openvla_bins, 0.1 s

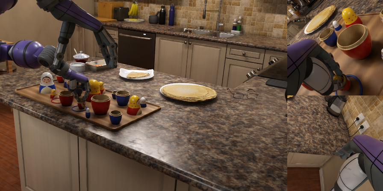R -131 -73 697, -4 94 33, 93 -8 35, 96, tips 15 -12 123, 21 106 124, 4 106 125, -13 107 122. L -266 11 1351, 3 92 38, -91 19 -38, 6, tips 16 -36 124, 24 -56 125, 7 -57 125, -10 -43 57. Base. Camera 523, 4 -94 -33

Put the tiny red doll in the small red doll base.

128 128 128 128 128 128 255 128 128 128 128 128 128 128 128 128 128 128 128 128 127 128 128 128 128 0 128 131 129 128 127 128 128 126 129 128 128 128 128 128 128
